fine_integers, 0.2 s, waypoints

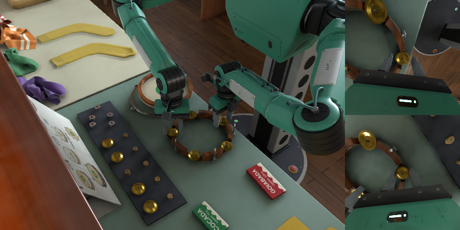R 533 43 37, 3 5 -100, 82 -57 -1, 40. L 353 99 26, -1 -1 -100, -100 -2 1, 52. Base. Camera 968 675 877, -40 -58 -71, -82 58 -1
53260,4295,3698,-27548,-14339,-810,3975,35283,9879,2574,22371,-21945,8,5237,0,0,0

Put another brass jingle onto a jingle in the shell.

53229,4307,3249,-27546,-14339,-819,3638,35284,9914,2539,22456,-21879,13,5237,4,-9,2
